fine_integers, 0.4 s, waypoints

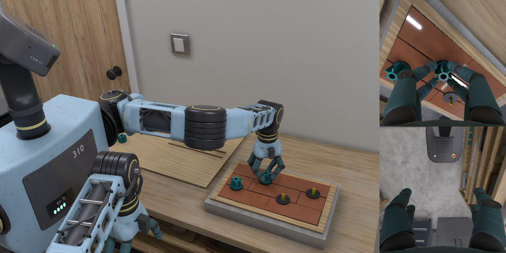R 284 -21 212, 0 0 -100, 0 100 0, 112, tips 19 -66 131, 19 66 131, -19 66 131, -19 -66 131. L 402 495 84, -1 1 -100, 79 61 0, 17, tips 19 16 131, 19 -17 131, -19 -16 131, -19 17 131. Base. Camera 676 -406 832, -44 73 -52, 88 47 -7
28409,-2091,21155,8,-31394,19,11170,1857,-6584,13116,1857,6568,13122,-1857,6568,13122,-1857,-6568,13122,40176,49512,8379,-13814,-28108,-22,1667,1907,1563,13111,1857,-1724,13080,-1857,-1648,13134,-1857,1677,13069,0,0,0

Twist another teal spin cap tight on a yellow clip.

28414,-2079,21149,8,-31394,24,11170,1857,-6583,13116,1857,6567,13123,-1857,6567,13122,-1857,-6567,13123,40183,49501,8399,-13323,-28338,-22,391,1851,773,13114,1857,-1116,13080,-1857,-1518,13142,-1857,1082,13069,3,-1,-1
